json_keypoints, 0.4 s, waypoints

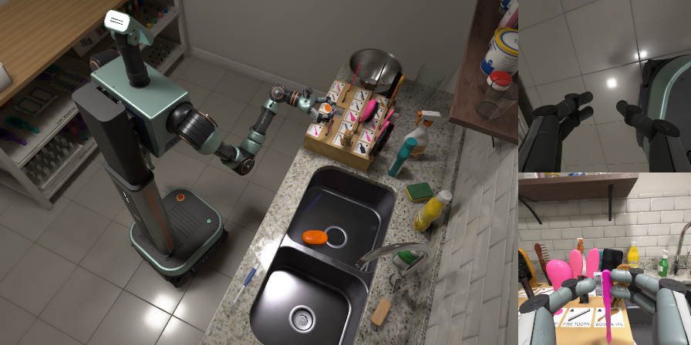R 540 -511 1138, 28 -96 0, -96 -28 1, 17, tips 0 -20 130, 12 15 131, -12 15 131. L 132 352 386, 7 13 -99, -2 -99 -13, 32, tips 0 25 145, 12 -24 147, -12 -23 146. Base. Camera -427 -884 2193, 44 33 -84, 64 -77 4
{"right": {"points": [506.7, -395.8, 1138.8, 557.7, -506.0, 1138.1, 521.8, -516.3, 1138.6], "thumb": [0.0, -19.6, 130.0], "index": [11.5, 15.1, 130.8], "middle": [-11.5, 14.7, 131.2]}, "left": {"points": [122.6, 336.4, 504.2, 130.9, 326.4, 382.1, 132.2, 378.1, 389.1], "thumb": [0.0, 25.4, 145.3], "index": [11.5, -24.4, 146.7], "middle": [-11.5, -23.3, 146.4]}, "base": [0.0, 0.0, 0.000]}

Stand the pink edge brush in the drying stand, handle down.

{"right": {"points": [510.3, -392.2, 1135.7, 549.8, -506.1, 1135.1, 527.9, -511.4, 1135.4], "thumb": [0.0, -10.6, 125.0], "index": [11.5, 8.2, 127.7], "middle": [-11.5, 6.8, 127.1]}, "left": {"points": [122.6, 336.4, 504.2, 131.0, 326.3, 382.1, 132.3, 378.2, 389.1], "thumb": [0.0, 25.5, 145.3], "index": [11.5, -23.9, 146.7], "middle": [-11.5, -24.0, 146.1]}, "base": [0.2, -0.2, 0.000]}
